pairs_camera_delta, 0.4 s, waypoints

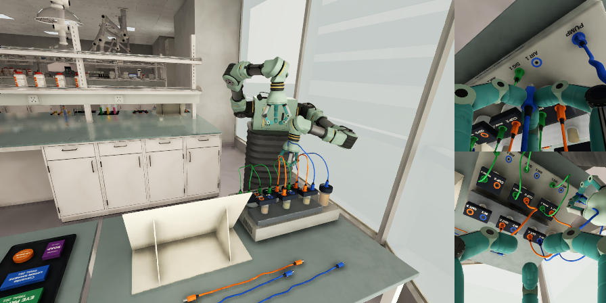R 223 -126 1014, 4 93 36, 94 -16 31, 30, tips 0 -23 132, 20 12 133, -20 11 133. L 328 83 1219, -17 96 23, 94 9 33, 8, tips 0 13 132, 12 -6 132, -8 -5 132. Base. Camera 658, 4 -94 -33

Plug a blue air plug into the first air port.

R: position x=+1 y=+0 z=+0 grip=-1 thumb thumb_x=+0 thumb_y=+0 thumb_z=+0 index index_x=+0 index_y=+0 index_z=+0 middle middle_x=+0 middle_y=+0 middle_z=+0 | L: position x=-8 y=+75 z=+14 rotation rx=-0.1 ry=+0.5 rz=-1.3 grip=-8 thumb thumb_x=+0 thumb_y=-10 thumb_z=-7 index index_x=-16 index_y=+8 index_z=-12 middle middle_x=+16 middle_y=+9 middle_z=-13 | base forward=+0 left=+0 turn_left=+0.0
